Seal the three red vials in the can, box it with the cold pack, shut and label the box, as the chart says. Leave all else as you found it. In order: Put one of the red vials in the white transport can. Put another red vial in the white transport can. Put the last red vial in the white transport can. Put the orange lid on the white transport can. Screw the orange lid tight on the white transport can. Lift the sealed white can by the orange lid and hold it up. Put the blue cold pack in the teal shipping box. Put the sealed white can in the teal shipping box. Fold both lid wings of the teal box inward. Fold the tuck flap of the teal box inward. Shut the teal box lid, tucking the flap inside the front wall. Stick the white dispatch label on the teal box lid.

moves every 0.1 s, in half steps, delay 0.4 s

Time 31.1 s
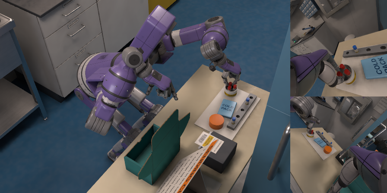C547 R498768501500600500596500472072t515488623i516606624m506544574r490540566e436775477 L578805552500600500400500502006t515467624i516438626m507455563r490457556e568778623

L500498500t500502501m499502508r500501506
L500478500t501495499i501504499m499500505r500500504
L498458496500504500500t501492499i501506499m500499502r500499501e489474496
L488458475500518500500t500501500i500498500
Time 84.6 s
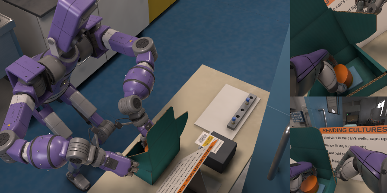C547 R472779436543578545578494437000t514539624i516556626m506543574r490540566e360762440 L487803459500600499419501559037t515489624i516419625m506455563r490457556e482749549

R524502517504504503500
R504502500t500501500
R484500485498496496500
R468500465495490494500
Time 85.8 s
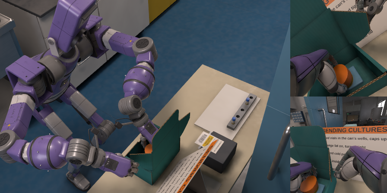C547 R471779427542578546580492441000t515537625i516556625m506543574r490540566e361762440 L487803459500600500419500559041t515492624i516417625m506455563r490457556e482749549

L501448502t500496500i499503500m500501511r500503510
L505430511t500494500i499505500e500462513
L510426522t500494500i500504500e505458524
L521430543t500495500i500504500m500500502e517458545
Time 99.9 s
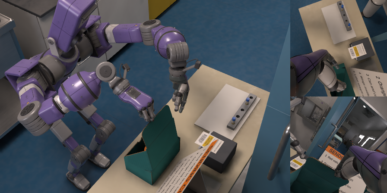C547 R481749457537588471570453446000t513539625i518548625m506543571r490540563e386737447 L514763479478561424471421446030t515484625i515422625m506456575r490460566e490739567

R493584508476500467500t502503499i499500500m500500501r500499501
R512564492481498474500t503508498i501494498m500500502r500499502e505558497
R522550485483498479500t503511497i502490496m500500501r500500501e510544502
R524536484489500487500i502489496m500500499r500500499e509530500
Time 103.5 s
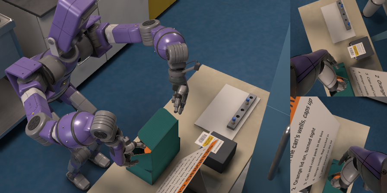C547 R478765430567561542456578457030t515515624i515578625m506543574r490541566e395748447 L512764476478561424472422445030t515484625i515422625m506456575r490460566e488738563

R510502517e504494503 L488504484e494502492
R509502514 L489504487500502500500e495502494
R502504513501494497500 L488504494497508499500e502500504
R492508515500486496500 L484506503496514495500e512504521
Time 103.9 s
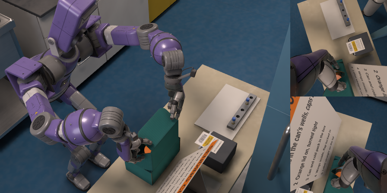C547 R482766435567561542455578457030t515515624i515578625m506543574r490541566e397749448 L509766470479561424472422445030t515484625i515422625m506456575r490460566e486739559

R483508515497480493500 L479508512493520495500e522508536
R477512517494474492500 L476512518494526492500e524516537
R472516520491466491500 L472516520495534489500i500501500e523518538
R469522524487460491500 L468522522495540485500e522518541
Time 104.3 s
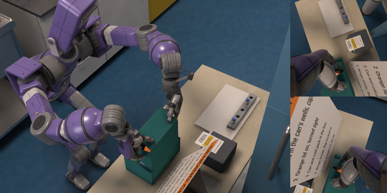C547 R482767438566560545459579455030t515515624i515578625m506543574r490541566e396750448 L506767469476561424468421447030t515484625i515421625m506456575r490460566e487739560

R466530525481454493500 L465530524498546481500i500502500e519518540
R466534527478452495500t499501500 L465534524502548477500e514514529
R470538525474456497500 L467538523505544473500e510510522
R474542524471460499500 L469542519509540472500t499499499e507510514
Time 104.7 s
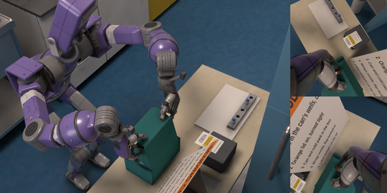C547 R476770443558560555476577441031t515515624i515578625m506543574r490541566e388754444 L500770474464560429450423460031t515485625i515422625m506456575r490460566e492742569

R477542522471466499500 L474542515509534472500e503504507
R482540518471472499500t500501500 L478540510507526472500
R486534513475480499500i500498500 L482534509506520475500
R494526510481488498500 L487526506504514480500
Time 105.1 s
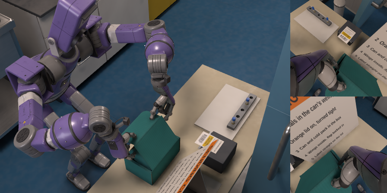C547 R469778448540570558500564423031t515515624i515578625m506543574r490541566e380759441 L492778479456570445426436478031t515485625i515422625m506456575r490460566e494745574

R497504499498500501500 L501504502501502497500t500499500
R504482489516510501500 L513482498496490515500
R511462481528520502500 L522464496493478528500t500499501
R515454475532526502500t500497500i500501500e522478505 L529456495493472532500t501496501i501504500m500500499
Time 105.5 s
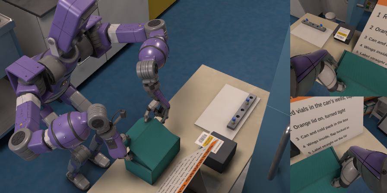C547 R466786451533580550514548414030t515516624i515578625m506543574r490541566e375761440 L489786482461580454413452489030t515485624i515422625m506457575r490460566e494745575

R512444474527526500500t500491500i500508500e522470505 L536450501494470529500t501492499i501508499m500500498r500500499
R508438476518522500500t500490500i500511500 L540452510494476520500t501492499m500500497r500500498
R509432482507512501500 L549460514491492504500t500492499i500507499m500500497r500500497
R514430491498500501500 L552470511486510489500t500493499i500506499m500500497r500500497
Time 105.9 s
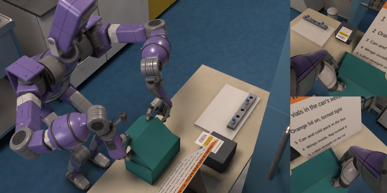C547 R467779448539571558503562422030t515515624i515577625m506543574r490541566e379759441 L492779481456572446424438480030t515485625i515423625m506457575r490460566e495745575

R510456497495496503500 L533486504489512487500t499501501i499499501m500500502r500500502
R504486500 L512498501t499499501i499501501
L501500497499502498500t500497500i500503500r500500502
Lt500501500i500500501r500500501
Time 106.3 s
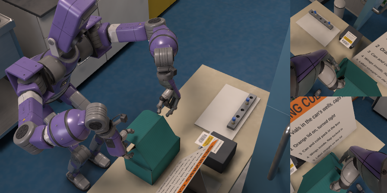C547 R470763444543568560496568426045t515506624i515588626m506543574r490541566e384751443 L503770483456565438428433481014t516474623i516433624m506457570r490460563e495744579

Lt500497500i500502500
R504498505496494500500 L504502500497508493500t500501500i500499500m500500501
R511488515480474501500 L516512497489534472500
R520480528465454501500 L529520495480558454500
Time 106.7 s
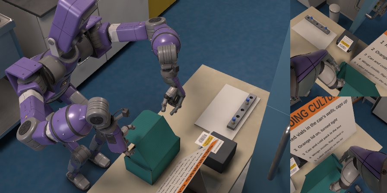C547 R470763444542569559495567426046t515505624i515588625m506543574r490541566e386750444 L504770483456565439427434483013t515473624i515433625m506457573r490460566e495744579

R524478535456444501500 L535524494477570442500
R522478536454444502500 L537524493475572439500e511540541
R522480536453444503500 L536526492475574439500e508542536
R522482536454444502500 L534526493476574441500e507546523
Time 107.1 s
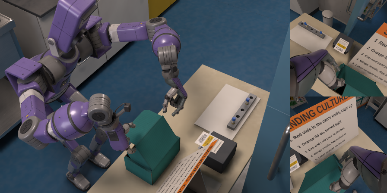C547 R472761447532577556509556418046t515505624i515588625m506543574r490541566e389748445 L507772482454569444415448506014t515474624i516432625m506457574r490460566e497748583

R523490538456444501500 L534526493474572441500e504550518
R520502537459448502500 L531528492475568443500
R523520540459450502500 L530536488478566444500
R524536535465456501500 L518544482479556452500
